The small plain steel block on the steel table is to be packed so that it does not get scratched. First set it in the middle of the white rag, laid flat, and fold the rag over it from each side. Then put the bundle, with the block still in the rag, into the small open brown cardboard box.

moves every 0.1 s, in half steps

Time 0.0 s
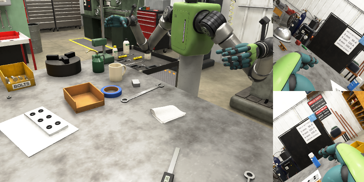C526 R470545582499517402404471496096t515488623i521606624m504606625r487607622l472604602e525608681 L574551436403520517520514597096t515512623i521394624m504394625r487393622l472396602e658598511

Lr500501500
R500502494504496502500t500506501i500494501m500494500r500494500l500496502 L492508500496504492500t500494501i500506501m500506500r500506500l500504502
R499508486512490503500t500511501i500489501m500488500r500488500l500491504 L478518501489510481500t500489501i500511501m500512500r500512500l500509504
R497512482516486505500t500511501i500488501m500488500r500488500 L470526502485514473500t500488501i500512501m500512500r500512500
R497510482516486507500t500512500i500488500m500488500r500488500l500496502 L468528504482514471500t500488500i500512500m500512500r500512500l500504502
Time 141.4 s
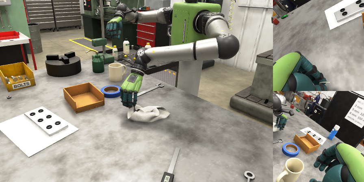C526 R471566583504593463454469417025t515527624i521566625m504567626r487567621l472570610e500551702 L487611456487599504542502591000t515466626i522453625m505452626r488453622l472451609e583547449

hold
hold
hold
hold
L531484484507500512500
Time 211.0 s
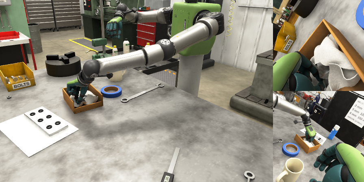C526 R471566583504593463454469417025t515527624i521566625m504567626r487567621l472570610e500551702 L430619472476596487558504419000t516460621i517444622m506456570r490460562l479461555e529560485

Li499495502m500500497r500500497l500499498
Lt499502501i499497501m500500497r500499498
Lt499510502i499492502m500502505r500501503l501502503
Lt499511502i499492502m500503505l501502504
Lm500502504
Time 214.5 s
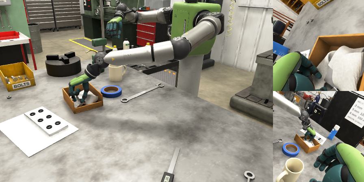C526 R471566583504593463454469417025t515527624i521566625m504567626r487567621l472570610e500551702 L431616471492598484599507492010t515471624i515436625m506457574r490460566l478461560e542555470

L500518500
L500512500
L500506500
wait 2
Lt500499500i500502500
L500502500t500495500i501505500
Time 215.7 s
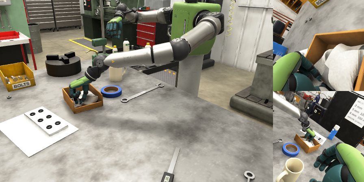C526 R471566583504593463454469417025t515527624i521566625m504567626r487567621l472570610e500551702 L431619471492598483599507492000t515465625i516443626m506457574r490460566l478461560e542556471

L498502500t500494500i501507499
Lt500493499i501508498
Lt501493498
Lt502483494i503517494m500500498r500499499l501500498
Lt503475490i505525489m500500497r500500497
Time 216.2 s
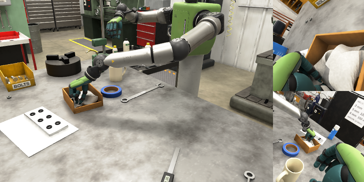C526 R471566583504593463454469417025t515527624i521566625m504567626r487567621l472570610e500551702 L431618471491598483599507492000t514464625i516445626m506457574r490460565l479461559e541556471

Lt503473489i505528487m500500497l501500497
Lt504475490m500500497r500500497
Lm500500497r500500497l501500498
L504506500m500500497r500500497l500500498
L504500500m500500497r500500497l500500498
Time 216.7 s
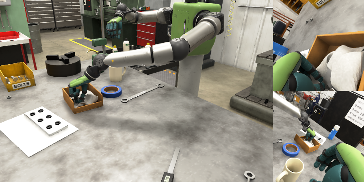C526 R471566583504593463454469417025t515527624i521566625m504567626r487567621l472570610e500551702 L431618471491598483599508492000t514461624i517446626m506457569r490460560l479461555e541556471

L502494500m500500497l500500498
L500488500m500500497r500499498l500499498
L500484500m500500497l500499498
L500482500m500499498r499499498
L500484500m500499498r499499499l500499499
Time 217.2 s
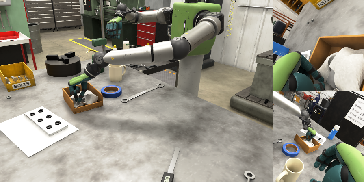C526 R471566583504593463454469417025t515527624i521566625m504567626r487567621l472570610e500551702 L431615471492598483599507492000t514461624i517446626m506456564r490459557l479460552e542555470

Ll500499499
Lr500498499l500499499
hold
hold
hold
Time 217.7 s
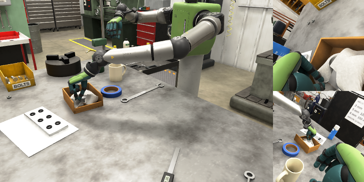C526 R471566583504593463454469417025t515527624i521566625m504567626r487567621l472570610e500551702 L431613471492598483599507492000t514461624i517446626m506455563r490457556l478458551e542554470

L502488504
L504478506
L506472506
L506476506498500500500
L511478509498498502500
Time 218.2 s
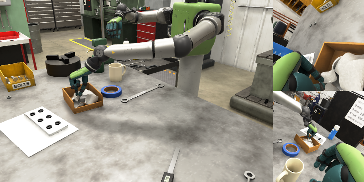C526 R471566583504593463454469417025t515527624i521566625m504567626r487567621l472570610e500551702 L432608472491598483599507493000t514461624i517446626m506455563r490457556l478458551e543552468

L515480513498498506500
L519482515496496508500e523486479
L521488519496496508500
L523494521498498506500
L523502519
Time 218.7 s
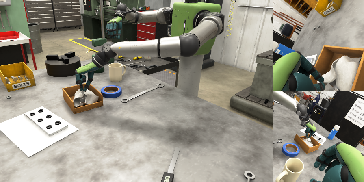C526 R471566583504593463454469417025t515527624i521566625m504567626r487567621l472570610e500551702 L437604477485597480599514495000t514460624i517446626m506455563r490457556l478458551e549550464

L523506519
L521508517
L515506511
hold
L500500500
hold
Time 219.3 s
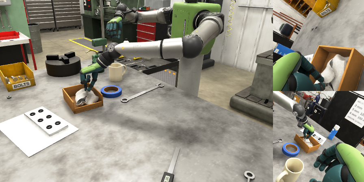C526 R471566583504593463454469417025t515527624i521566625m504567626r487567621l472570610e500551702 L441606480486597480599514495000t514460624i517446626m506455563r490457556l478458551e552551462

L500500500
L506504502500500504500
L510510503500500506500
L512514503500500506500
L510514505500502506500
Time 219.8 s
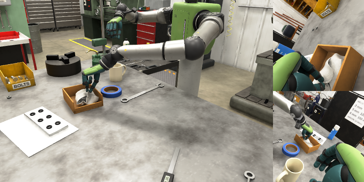C526 R471566583504593463454469417025t515527624i521566625m504567626r487567621l472570610e500551702 L443608481482596480598518495000t514460624i517446626m506455563r490457556l478458551e554552461

L508514504
L506516502500500502500
L502518502
L502516502
hold
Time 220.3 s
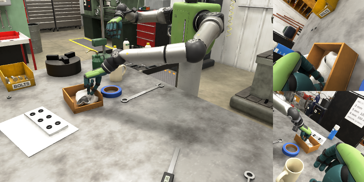C526 R471566583504593463454469417025t515527624i521566625m504567626r487567621l472570610e500551702 L443612481480596480598519495000t514461624i517446626m506455563r490457556l478458551e555555461

hold
hold
L500500500
L500496500t503481492i503523490m500500501r500500501l500500501
L500494500t502492497i501509496m500501506r500501502l501502503
L500494500t501504500i499496499m500499508r500501505l501502504
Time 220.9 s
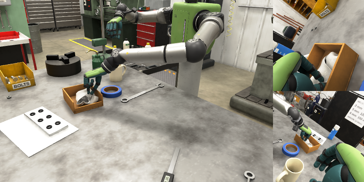C526 R471566583504593463454469417025t515527624i521566625m504567626r487567621l472570610e500551702 L443611481480596480598519495000t514461624i517445626m506456567r490458558l478460553e555555460

L500494500t501506500i498493499m500499507r500502508l501502507
L500492500t501507500i499493499m500500502
Li499495500m500500502r500501505
Lt500504500i499498500r500500502
Lt500503501m500500502
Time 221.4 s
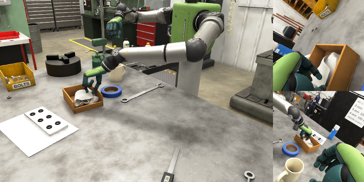C526 R471566583504593463454469417025t515527624i521566625m504567626r487567621l472570610e500551702 L443610481480596480598519495005t515467624i515439625m506455572r490460566l479461559e555554460

hold
Lt501505501i500498500m500501501
L502490500t501511500i500492500m500501501
L502478500t501519499i500487500e500482496
L500468498t501524499i500485500
L500466500t501521499
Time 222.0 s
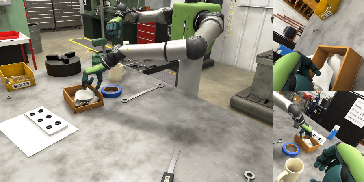C526 R471566583504593463454469417025t515527624i521566625m504567626r487567621l472570610e500551702 L444606481480596480598519495026t515483624i515426625m506456574r490460566l479461559e556551460

L504462498t501515499
L508460496t500506499
L512452491t499494501
L517448487t499490501
L527448481498500500500t500491501
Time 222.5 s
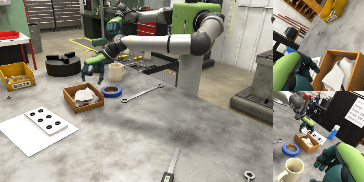C526 R471566583504593463454469417025t515527624i521566625m504567626r487567621l472570610e500551702 L446594480480596480598519495037t515491624i515421625m506456574r490460566l479461559e559547457

L537448472496498502500
L544452468494498504500
L550454463494496506500
L554454459494496506500
L552456459494496506500e563480481
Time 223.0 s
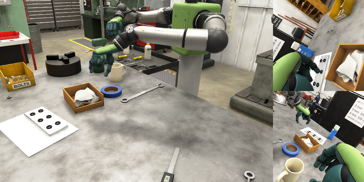C526 R471566583504593463454469417025t515527624i521566625m504567626r487567621l472570610e500551702 L459580470476594475597524496032t515486624i515421625m506456574r490460566l479461559e573542451

L536470470496498504500
L515488487498500502500
hold
hold
hold
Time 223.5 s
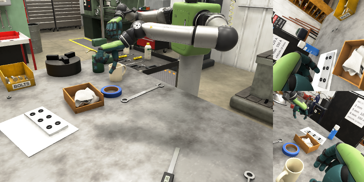C526 R471566583504593463454469417025t515527624i521566625m504567626r487567621l472570610e500551702 L463576466474593473597526496032t515486624i515421625m506456574r490460566l479461559e579540450

hold
hold
hold
hold
hold
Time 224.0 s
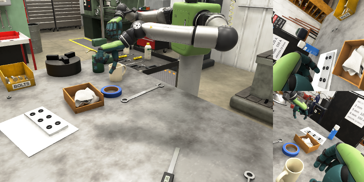C526 R471566583504593463454469417025t515527624i521566625m504567626r487567621l472570610e500551702 L463576466474593473597526496032t515486624i515421625m506456574r490460566l479461559e579540450

done
